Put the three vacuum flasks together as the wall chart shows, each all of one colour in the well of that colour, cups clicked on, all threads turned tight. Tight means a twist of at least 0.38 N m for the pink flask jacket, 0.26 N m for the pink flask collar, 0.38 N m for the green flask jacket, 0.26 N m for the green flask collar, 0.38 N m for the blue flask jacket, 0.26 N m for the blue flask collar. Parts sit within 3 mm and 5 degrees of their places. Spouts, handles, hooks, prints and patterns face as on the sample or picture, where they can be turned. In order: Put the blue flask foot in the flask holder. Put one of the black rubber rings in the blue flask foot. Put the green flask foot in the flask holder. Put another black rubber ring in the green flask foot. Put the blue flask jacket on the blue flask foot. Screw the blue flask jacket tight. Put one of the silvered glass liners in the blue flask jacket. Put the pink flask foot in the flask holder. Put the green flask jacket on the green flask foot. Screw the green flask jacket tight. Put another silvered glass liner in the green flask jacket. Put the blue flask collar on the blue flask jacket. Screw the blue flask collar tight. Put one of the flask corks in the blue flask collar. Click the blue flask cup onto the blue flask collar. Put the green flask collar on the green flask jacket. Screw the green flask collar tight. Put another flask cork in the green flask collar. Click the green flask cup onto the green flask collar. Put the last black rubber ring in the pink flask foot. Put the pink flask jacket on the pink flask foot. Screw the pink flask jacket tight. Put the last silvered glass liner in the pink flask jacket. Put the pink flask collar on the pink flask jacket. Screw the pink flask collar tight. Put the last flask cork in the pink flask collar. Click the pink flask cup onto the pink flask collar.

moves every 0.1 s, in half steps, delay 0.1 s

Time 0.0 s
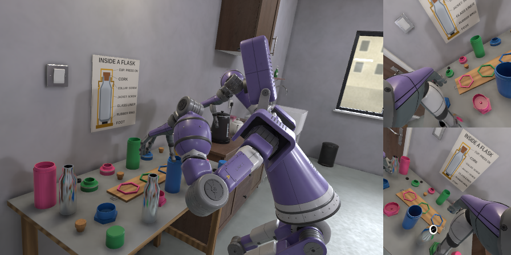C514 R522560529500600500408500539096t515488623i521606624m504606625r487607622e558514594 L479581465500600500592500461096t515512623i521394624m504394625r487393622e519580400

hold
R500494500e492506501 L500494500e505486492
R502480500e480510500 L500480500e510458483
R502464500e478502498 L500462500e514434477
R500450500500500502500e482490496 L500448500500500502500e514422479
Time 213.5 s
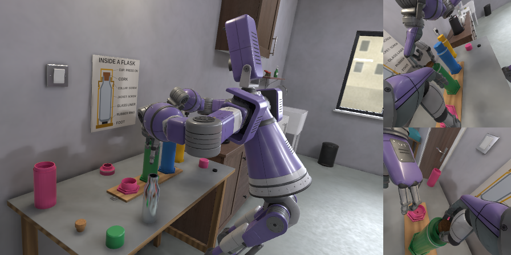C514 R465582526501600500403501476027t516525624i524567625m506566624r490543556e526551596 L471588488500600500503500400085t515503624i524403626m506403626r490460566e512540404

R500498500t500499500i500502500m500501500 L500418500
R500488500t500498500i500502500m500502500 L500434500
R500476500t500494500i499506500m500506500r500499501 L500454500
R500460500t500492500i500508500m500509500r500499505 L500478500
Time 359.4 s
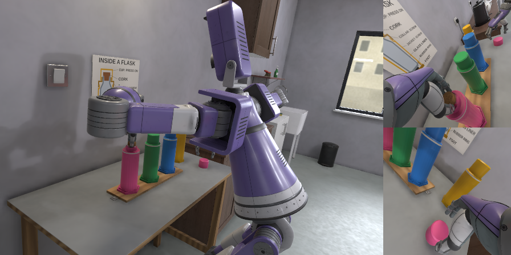C514 R535621590499600500404499528069t515505624i524589625m506589625r490541566e617529581 L447583496499600501523501403025t514474624i524434625m506434623r489457555e452534398

R496536502t500506500i500496500m500498500
R496536504t500513500i499493501m500495500r500500498
R496528502t499505500r500499500
R498520502t499504500i500494500m500495500
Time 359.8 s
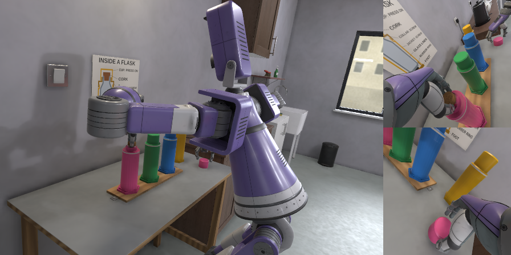C514 R534629590500600500404500528057t515513624i524583625m506585625r490541565e614533583 L447583496499600501523501403025t514474624i524434625m506434623r489457555e452534398

R498510500t500498500i501500500m500495500r500500501
Ri500501500m500495500
R498502502m500495500
Rt501514499i499493499m500496499r500500499
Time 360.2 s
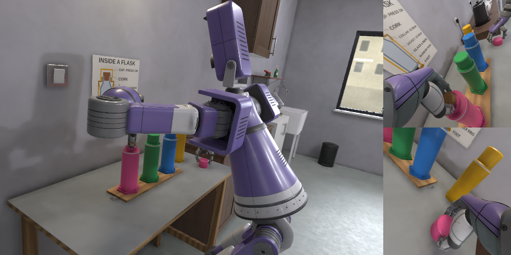C514 R534631590500600500404500528055t515511624i524582626m506580625r490540566e614533583 L447583496499600501523501403025t514474624i524434625m506434623r489457555e452534398

Rt502529495i499485498m500490498r500500497
Rt503539490i499481497m500485496
Rt502536490m499483495r500500497
Rt502537489i498480496m499481495r500500497
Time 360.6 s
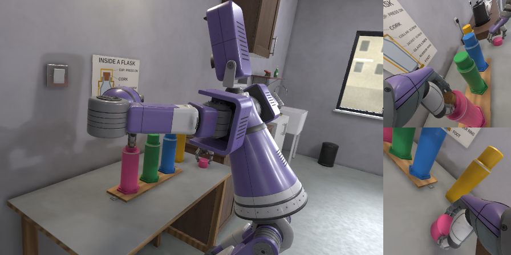C514 R534631590500600500404500528049t516516624i524580625m507580625r490540563e614534583 L447583496499600501523501403025t514474624i524434625m506434623r489457555e452534398

hold
Rr500500497
hold
Rr500501497
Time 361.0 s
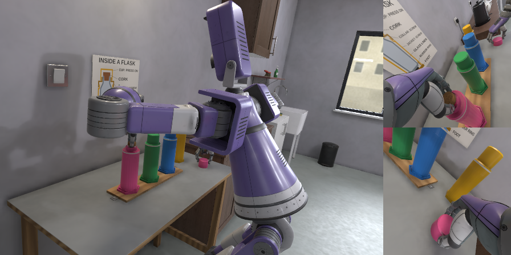C514 R534631590500600500404500528049t515516624i523580625m506580625r490540560e614534583 L447583496499600501523501403025t514474624i524434625m506434623r489457555e452534398

hold
hold
Rr500501498
R496502502
hold
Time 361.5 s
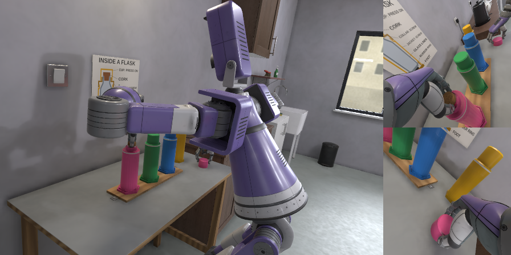C514 R534631590500600500404500528049t515516624i523580625m506580625r490542557e613534583 L447583496499600501523501403025t514474624i524434625m506434623r489457555e452534398

hold
hold
R498498500 L500516496t504466486i498517494m500515495
R498492500 L500504496t503473491i498513496m500512497
R498478502498494500500 L498500498t501491498i499505499m500504499
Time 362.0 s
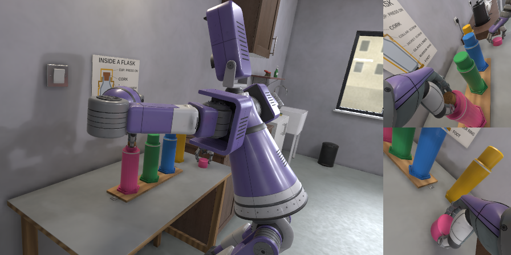C514 R534630590500600500404500528049t515516624i523580625m506580625r490542556e614533583 L447583496499600500523500403024t514473624i525434625m506434624r489457555e452533398

R498458500498488500500 Lt500501500i499500500m500500499
R498434498500484500500 L500502498t500501500i500499500m500499499
R498414500500484500500e518444480 L500498498t500501500i500498500m500498500
R494400495500484500500e521438474 L500484498500504498500t500502500i500497500m500498500
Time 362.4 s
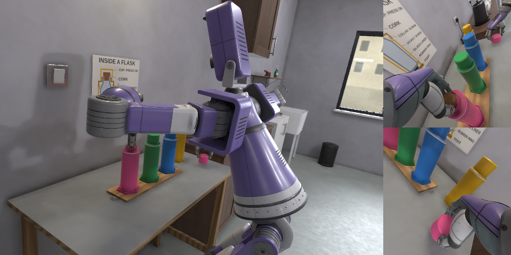C514 R534619591501600500402501519049t515516624i523580625m506580625r490542556e617524580 L447582496500600499523499403029t514476624i524432625m506432624r489457555e452533398

R489398489500482500500e517444474 L501468494500506500500t500506500i500493500m500494500r500501502
R482400480500482500500 L501462466500508500500t500508500i500491500m500491501r500501505e519484470
R475408471498484500500 L503470436500508500500t501506500r501502507
R464412458498484500500 L503490412500508500500r501502507
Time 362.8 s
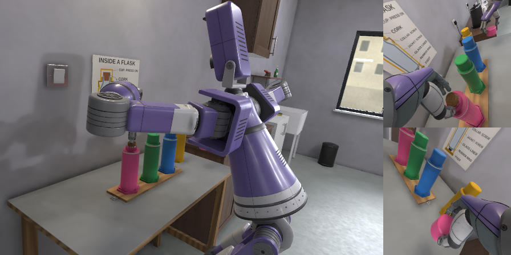C514 R531597588500600501400500507049t515516624i523580625m506580625r490542556e620515575 L447576491500600499519499402043t514482624i524424626m506425624r489458559e456531391

R455422449498484500500 L504510402500508500500
R445434444498484500500 L504522402500508500500r500500503
R440444438498484500500 L504528402500508498500r500500502
R437456433500484500500 L502536404500508498500m501500500
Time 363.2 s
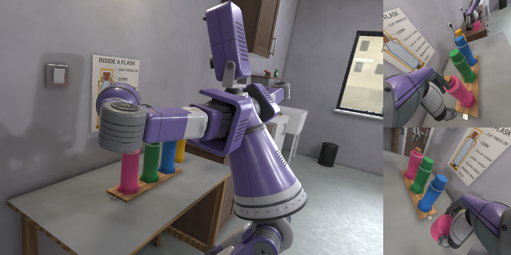C514 R520581577501600500400501494049t515516624i523580625m506580625r490542556e616520580 L448578470500600500513500401047t515484624i524422625m506423625r490460565e473535374

R433464431500484502500 L501546408500508500500
R433470429500484502500 L502556422498508500500
R431472427500484500500e368616551 L502564438498508500500
R429472426500484500500 L500560460500508500500e526508487
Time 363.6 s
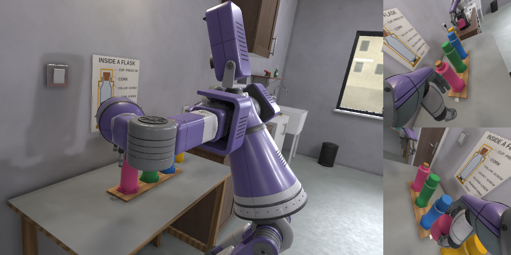C514 R506573561500600500402500482049t515516624i523580625m506580625r490542556e594543592 L449589452500600500507500400047t515484624i524422625m507423625r490460566e487536365

R429472426500482500500 L500548482500508500500
R431474425498482500500 L499526494
R430472422498482500500
R429472424500484500500
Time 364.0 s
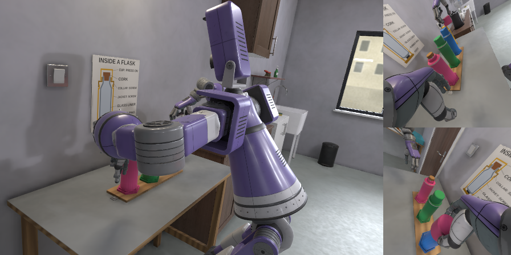C514 R491567545500600500405500470049t515516624i523580625m506580625r490542556e562554594 L448597448500600500503500400047t515484624i524422625m507423625r490460566e488537364

R431472425500484500500
R433472425500484500500
R431472425500484502500
R431472427500484502500
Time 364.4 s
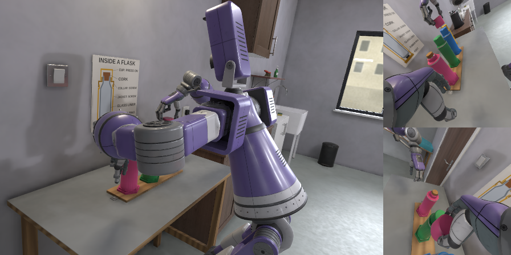C514 R476560529501600500409501459049t515516624i523580625m506580625r490542556e535552587 L448597448500600500503500400047t515484624i524422625m507423625r490460566e488537364

R433474427500484502500
R431476425500482502500
R431484425500482502500
R431498427498484502500
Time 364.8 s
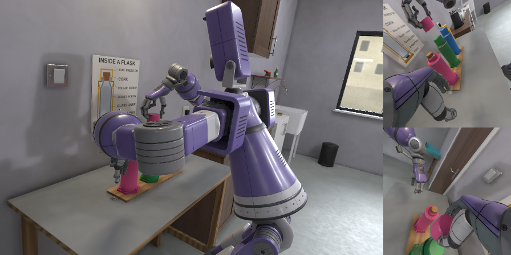C514 R461555513501600500415501447049t515516624i523580625m506580625r490542556e516547574 L448597448500600500503500400047t515484624i524422625m507423625r490460566e488537364

R435516429498484502500
R446544440500484502500
R458566457500484502500t501537489m500481495r499501500
R476568475498484502500e497532486
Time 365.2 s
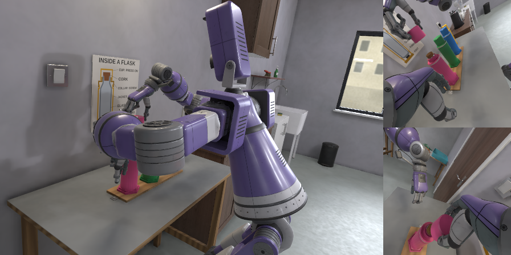C514 R448561499501600500422501437049t515516624i523580625m506580625r490542556e508550563 L448597448500600500503500400047t515484624i524422625m507423625r490460566e488537364

R489556491498486502500e504528496
R498530498500492500500
R500510500500498500500
hold
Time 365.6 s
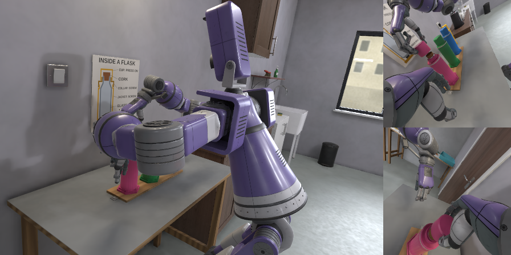C514 R446570497501600500428501431049t513516624i524579625m506580625r489543556e508553563 L448597448500600500503500400047t515484624i524422625m507423625r490460566e488537364

Rt505537489
hold
hold
R502500500
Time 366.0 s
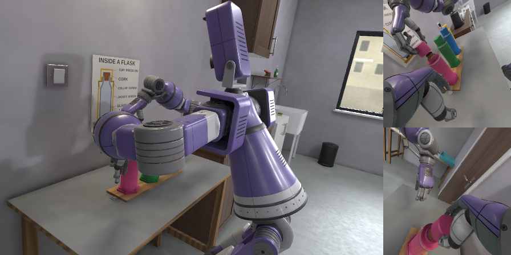C514 R446570497500600500427500431049t514516624i524579625m506580625r489543556e508553563 L448597448500600500503500400047t515484624i524422625m507423625r490460566e488537364

hold
hold
hold
R506502499502500502500
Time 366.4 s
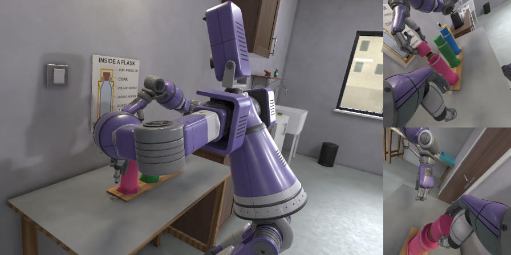C514 R446570497500600500427500431049t514516624i524579625m506580625r489543556e508554563 L448597448500600500503500400047t515484624i524422625m507423625r490460566e488537364

R510504497504500504500
R510506497
R504510498
R502518498
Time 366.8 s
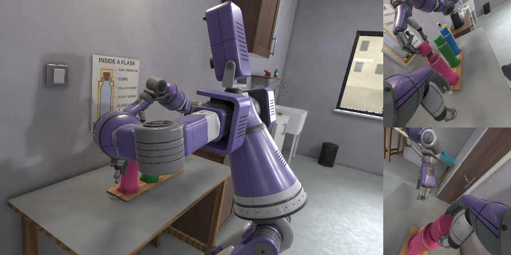C514 R447572496498600502427500431049t514516624i524579625m506580625r489543556e509555564 L448597448500600500503500400047t515484624i524422625m507423625r490460566e488537364

R500524500
R500528500
R500530500t505537489
R500528500
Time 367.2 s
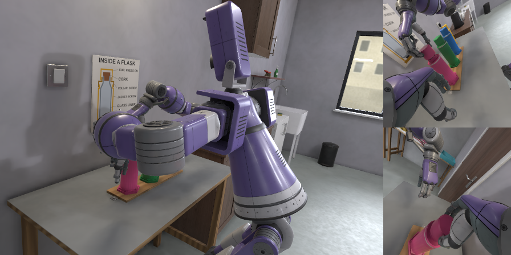C514 R448578496498600501427500431049t514516624i524579625m506580625r489543556e510558564 L448597448500600500503500400047t515484624i524422625m507423625r490460566e488537364

R500526500
R500522500
R500520500
R502522500 L500502500
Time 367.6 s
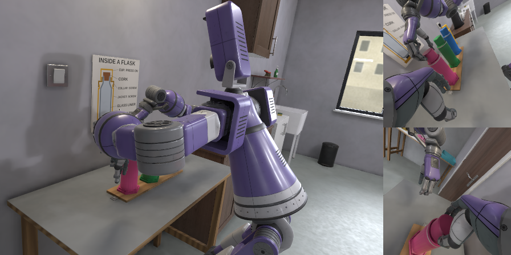C514 R447581496498600501427499431049t515516624i523579625m506580625r489543556e511560564 L449597448500600500503500400047t515484624i524422625m507423625r490460566e488537364

R502526500
R502530500
R502534500
R502534500
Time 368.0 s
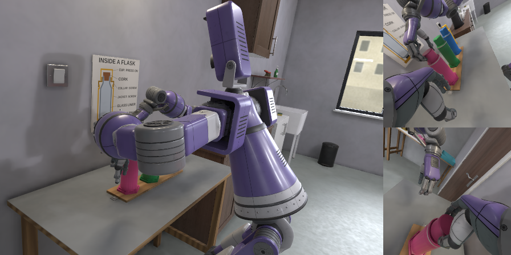C514 R447582496497600501427498431049t514515624i523579625m506579624r489543556e512561564 L449597448500600500503500400047t515484624i524422625m507423625r490460566e488537364

R502536502
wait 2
R502526502
R502516502
R500508502
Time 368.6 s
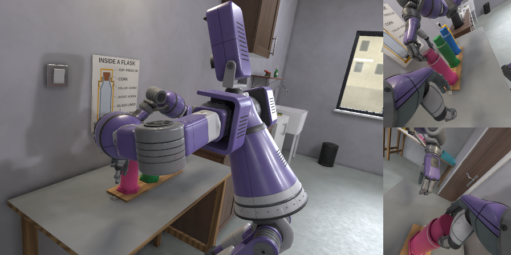C514 R447582496497600501427499431049t514515624i523579625m506579624r489543556e511561564 L449597448500600500503500400047t515484624i524422625m507423625r490460566e488537364

R502498500
R502492500
R500490500
R500490500
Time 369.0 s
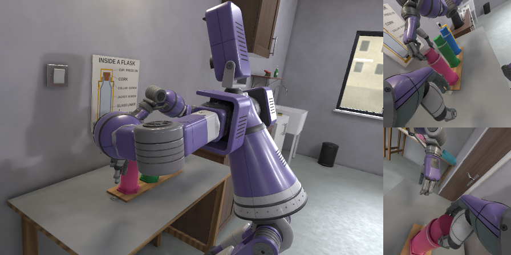C514 R447581496499600501427500431049t515515624i523579625m506579625r489543556e511560564 L448597448500600500503500400047t515484624i524422625m507423625r490460566e488537364

hold
hold
hold
R500494500
R500492500
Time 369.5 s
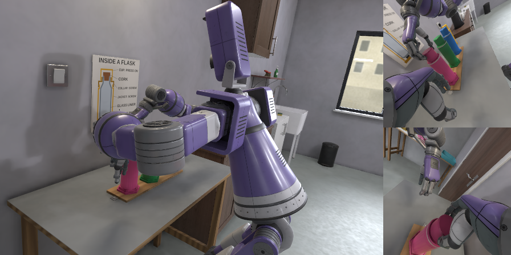C514 R447580496498600501427500431049t515515624i523579625m506579625r489543556e511560564 L448597448500600500503500400047t515484624i524422625m507423625r490460566e488537364

hold
hold
Rt502538489
hold
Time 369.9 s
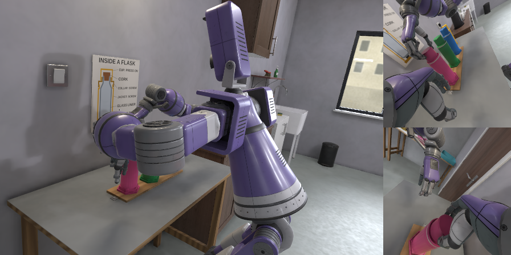C514 R447579496498600501427500431049t515515624i523579625m506579625r489543556e511559564 L448597448500600500503500400047t515484624i524422625m507423625r490460566e488537364

hold
R500504500
R500508500t502529493i499486498m500486497
Rt501510499i500495500m500495499
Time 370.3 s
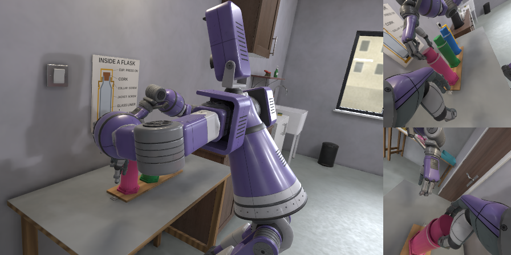C514 R447581496498600501427500431049t514515624i524579625m506579625r489543556e511560564 L448597448500600500503500400047t515484624i524422625m507423625r490460566e488537364

R500496500t500499500i500501500m500501500
Rt500499500
R502494500t500499500i500502500m500502500
R502482500t500498500i500502500m500502500
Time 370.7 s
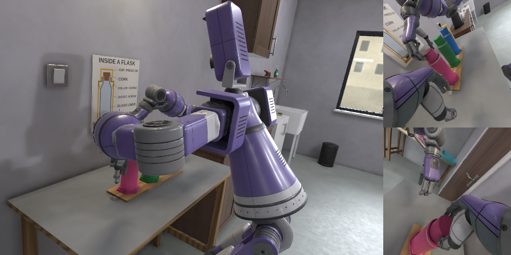C514 R447580496498600501427500431054t514512624i524581625m506582625r489543556e511560564 L448597448500600500503500400047t515484624i524422625m507423625r490460566e488537364

R500466500t500494500i500506500m500505500r500499502
R500442500t501490500i500510500m500511500r500499505
R500420500498500498500t501493500i500507500m500508500r501497506
R500412502i500502500m500502500r501498506
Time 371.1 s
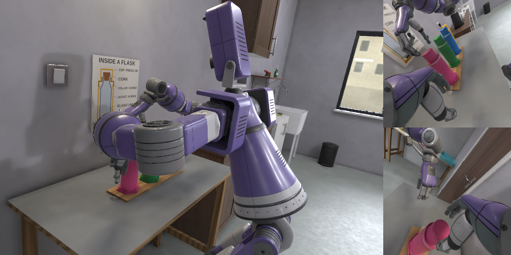C514 R447568496499600501427500431071t514504624i524590625m506591625r489541560e508553563 L448597448500600500503500400047t515484624i524422625m507423625r490460566e488537364

R500414500498500498500i500499500r501499505e483440494
R500430500
R500452500t500501500r500500502
R500474500
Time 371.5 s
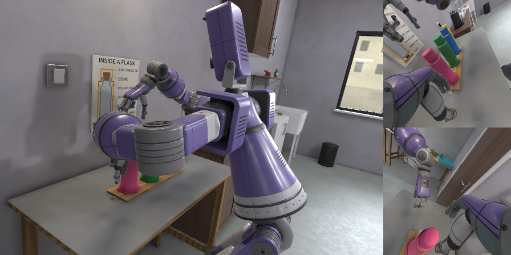C514 R448553496500600500427500431071t515504624i524589625m506589625r490540565e505543562 L448597448500600500503500400047t515484624i524422625m507423625r490460566e488537364

hold
hold
hold
hold
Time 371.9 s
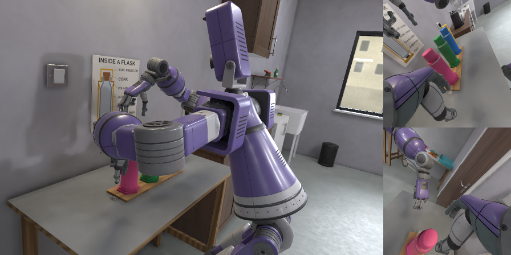C514 R448552496500600500427500431070t515504624i524589625m506589625r490540566e505542562 L448597448500600500503500400047t515484624i524422625m507423625r490460566e488537364

hold
hold
hold
hold
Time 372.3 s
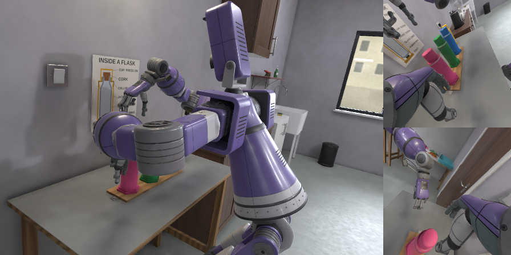C514 R448552496500600500427500431070t515504624i524589625m506589625r490540566e505542562 L448597448500600500503500400047t515484624i524422625m507423625r490460566e488537364

hold
hold
hold
hold
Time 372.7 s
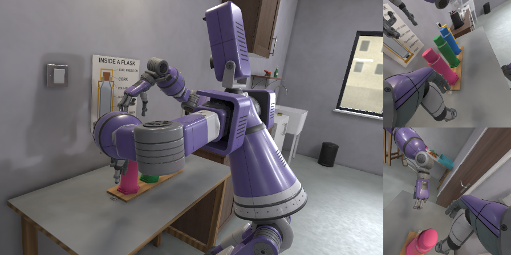C514 R448552496500600500427500431070t515504624i524589625m506589625r490540566e505542562 L448597448500600500503500400047t515484624i524422625m507423625r490460566e488537364

done
